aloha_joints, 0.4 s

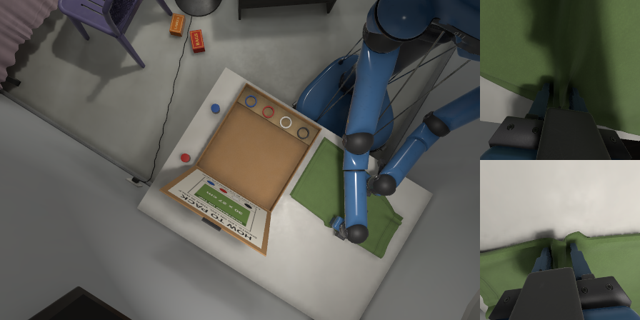R joints -16 42 47 0 -89 32, 643 -52 17, 0 0 -100, -28 -96 0, 40. L joints -29 13 93 0 -107 13, 458 1 16, 0 -1 -100, -28 -96 0, 40. Torso joints 642. Base. Camera 566 -492 1445, -5 -1 -100, -27 96 0
[-0.514, 0.235, 1.632, 0.004, -1.862, 0.235, 0.43, -0.282, 0.736, 0.817, 0.000, -1.550, 0.562, 0.43, 0.642, 0.000, 0.000, 0.000]

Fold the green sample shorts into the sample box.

[-0.512, 0.239, 1.610, 0.004, -1.857, 0.233, 0.32, -0.281, 0.746, 0.781, 0.001, -1.533, 0.560, 0.32, 0.641, 0.000, 0.000, 0.000]
